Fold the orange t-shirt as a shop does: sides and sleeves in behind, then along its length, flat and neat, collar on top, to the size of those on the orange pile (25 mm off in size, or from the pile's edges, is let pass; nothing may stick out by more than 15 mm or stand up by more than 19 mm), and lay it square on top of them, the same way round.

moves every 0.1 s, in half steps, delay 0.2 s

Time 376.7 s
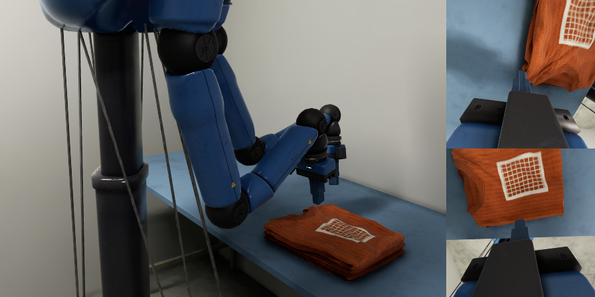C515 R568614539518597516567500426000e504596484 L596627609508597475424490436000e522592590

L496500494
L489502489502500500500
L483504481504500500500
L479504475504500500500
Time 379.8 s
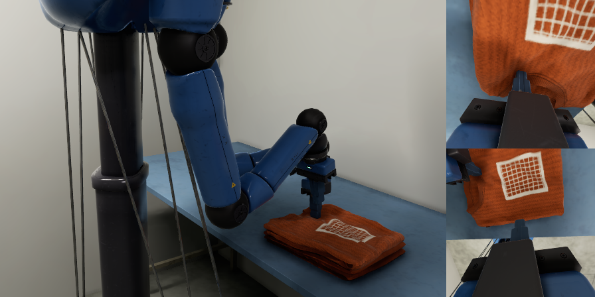C515 R568614539518597516567500426000e504596484 L577648588503600496425500434000e497599576

L500506502
L500506502
L498506502
L498504502
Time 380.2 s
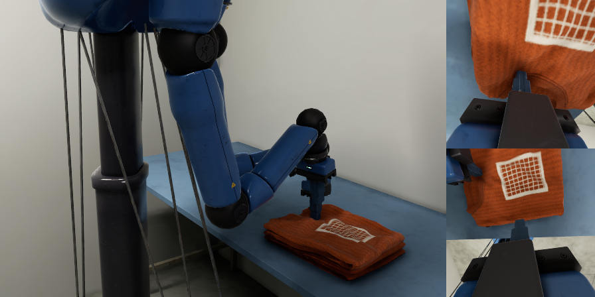C515 R568614539518597516567500426000e504596484 L577649588504600496425500434000e497599576

L498504504
L500504504
L500504504
hold
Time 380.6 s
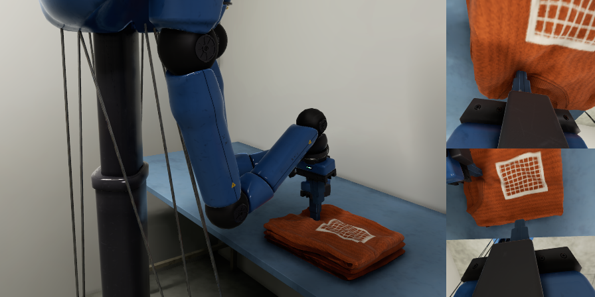C515 R568614539518597516567500426000e504596484 L577650589503600496425500434000e497599576

L498502502
L498502502
hold
hold
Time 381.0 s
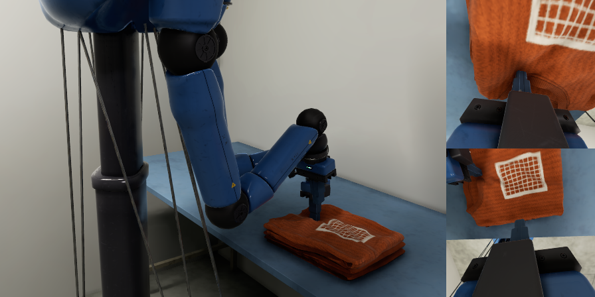C515 R568614539518597516567500426000e504596484 L577650589504600495425500434000e497599576

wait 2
L500492500
L500484500
L500474502
L500464502
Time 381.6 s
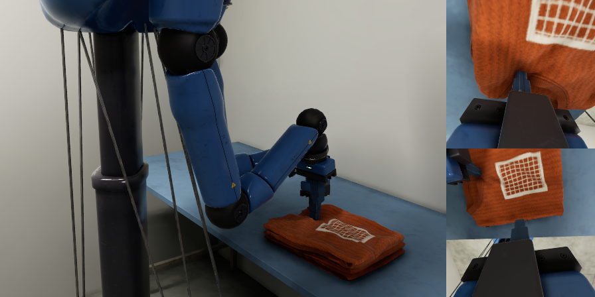C515 R568614539518597516567500426000e504596484 L577648589504600496425500434000e497599576

L500456500502498500500
L502452500
L514454505500500500500
L527462513498500498500
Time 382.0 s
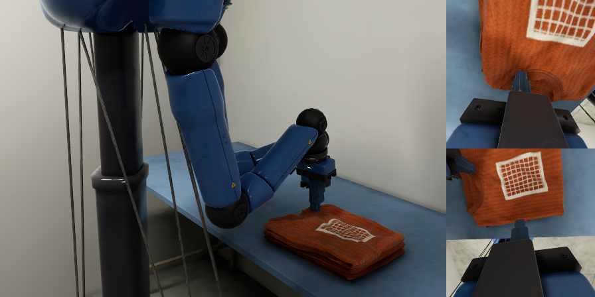C515 R568614539518597516567500426000e504596484 L577639589504600497426500433000e499599576

L535474518496500498500
L539484522
L539490522498500498500
L535494518
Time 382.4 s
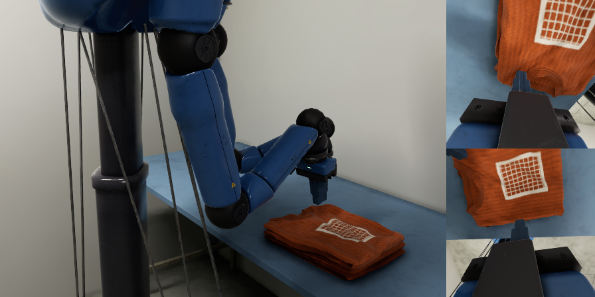C515 R568614539518597516567500426000e504596484 L584633593505600495426500433000e507598579

L527496513
L516498509
hold
L502500502
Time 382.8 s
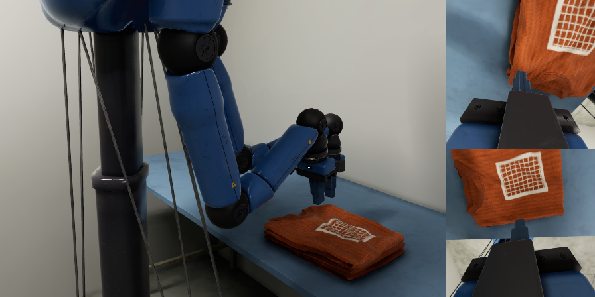C515 R568614539518597516567500426000e504596484 L590632596505600494426500433000e513596581

hold
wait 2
L500502500498500502510
L500508500496502504508
L502512500496502506500
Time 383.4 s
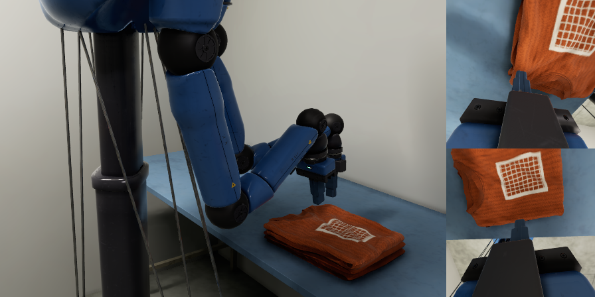C515 R568614539518597516567500426000e504596484 L591632597505600494426500433000e514596581

L502516500496500508512
L500522500497500510500
L500524500497502510500
L500526500
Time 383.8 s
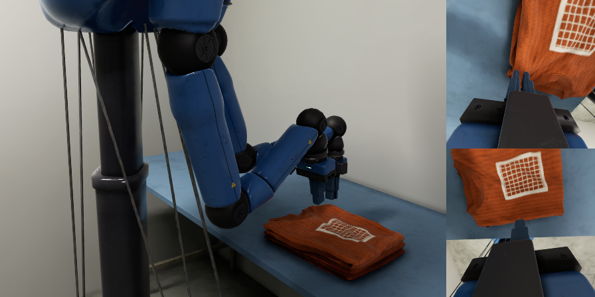C515 R568614539518597516567500426000e504596484 L591635597500600491425494434006e517595582

L500526500500500502500
L498526500
L500526500
L500524498
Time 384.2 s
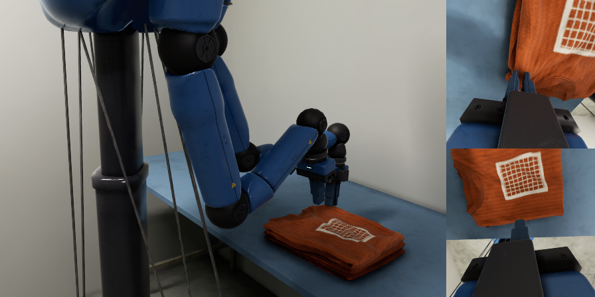C515 R568614539518597516567500426000e504596484 L591641597495599490425490434012e518595582

L500520498
L500514500500500502500
L500510500
hold
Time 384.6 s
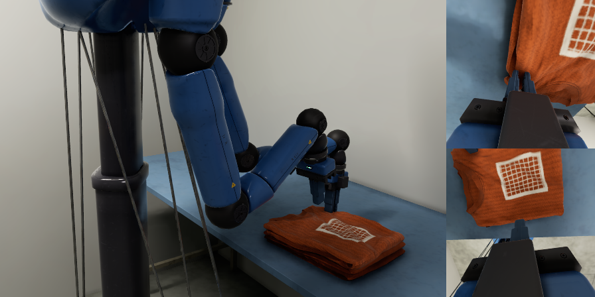C515 R568614539518597516567500426000e504596484 L591647596495599490425490434012e517595582

L498502500
hold
hold
hold
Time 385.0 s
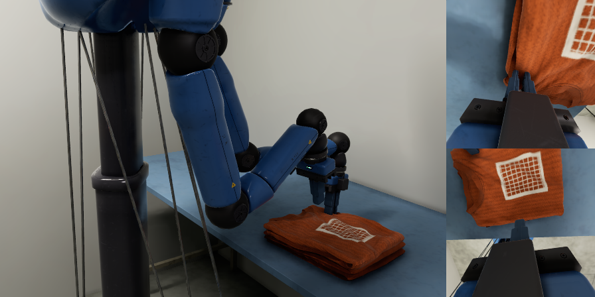C515 R568614539518597516567500426000e504596484 L591647596494599490425489434012e517595582

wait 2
L500502500
L500504500
L500506500
L500506500
L498506500
L498506498
